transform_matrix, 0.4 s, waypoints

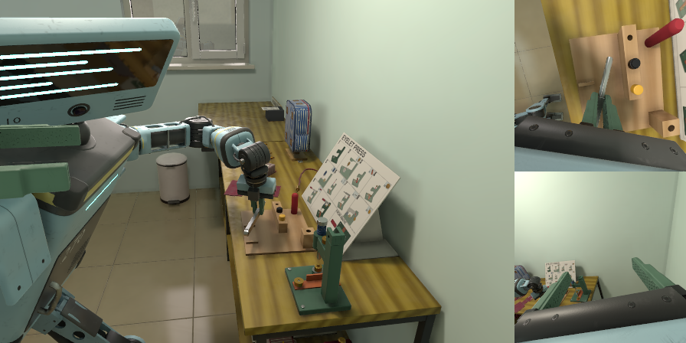R 333 -392 1317, 93 37 -7, 37 -93 2, 110. L 509 308 866, 6 24 -97, 97 -25 0, 11. Base. Camera 512 -693 1431, -1 92 -40, 100 1 1
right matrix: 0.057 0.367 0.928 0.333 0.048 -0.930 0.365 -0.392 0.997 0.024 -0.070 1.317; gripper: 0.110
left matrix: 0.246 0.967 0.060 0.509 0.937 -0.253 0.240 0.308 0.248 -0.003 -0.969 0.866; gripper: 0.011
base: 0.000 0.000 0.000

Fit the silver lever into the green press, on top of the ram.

right matrix: 0.056 0.368 0.928 0.332 0.048 -0.930 0.365 -0.392 0.997 0.024 -0.070 1.317
left matrix: 0.703 0.688 0.180 0.543 0.669 -0.726 0.158 0.268 0.240 0.009 -0.971 0.908; gripper: 0.000
